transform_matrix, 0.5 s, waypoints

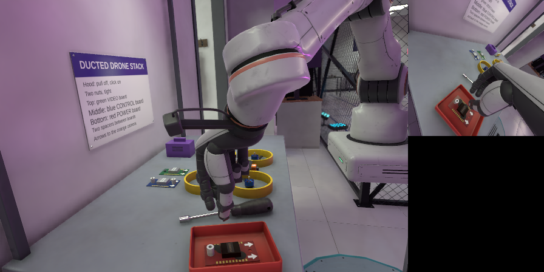R 488 480 967, 1 -4 -100, 55 -83 4, 17, tips 21 48 177, 34 85 178, 9 86 178, -14 57 94, -31 56 84. Base. Camera 383 887 1215, 28 -93 -25, -96 -27 -8
matrix: 0.833 0.554 0.006 0.488 0.554 -0.832 -0.044 0.480 -0.019 0.040 -0.999 0.967; gripper: 0.017; thumb: 0.021 0.048 0.177; index: 0.034 0.085 0.178; middle: 0.009 0.086 0.178; ring: -0.014 0.057 0.094; little: -0.031 0.056 0.084
base: 0.000 0.000 0.000

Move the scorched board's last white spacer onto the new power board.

matrix: 0.815 0.580 0.014 0.490 0.580 -0.814 -0.022 0.493 -0.001 0.026 -1.000 0.939; thumb: 0.021 0.047 0.177; little: -0.030 0.056 0.085
